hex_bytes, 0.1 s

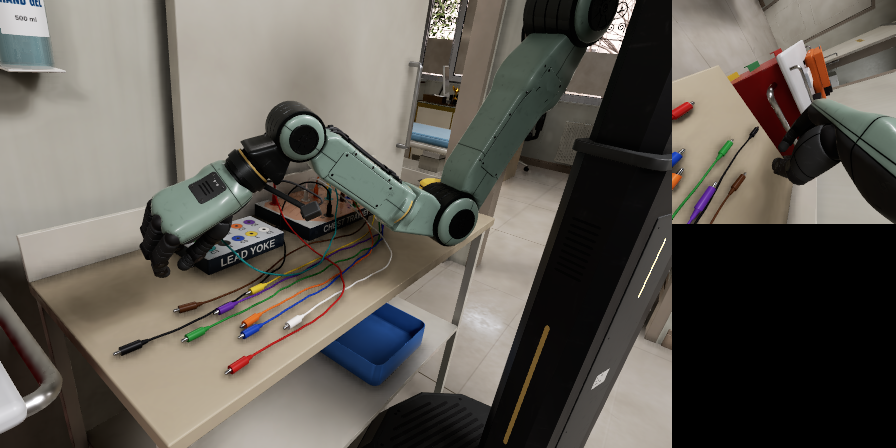R -208 309 515, -42 87 27, -63 -7 -77, 4, tips 20 40 148, 22 72 149, 8 52 88, -13 49 79. Base. Camera 424, 4 40 92, 100 -9 0

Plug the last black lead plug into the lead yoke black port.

82781C81B71B79E6C4F147F17D58097F8831809800800800800800800800800800
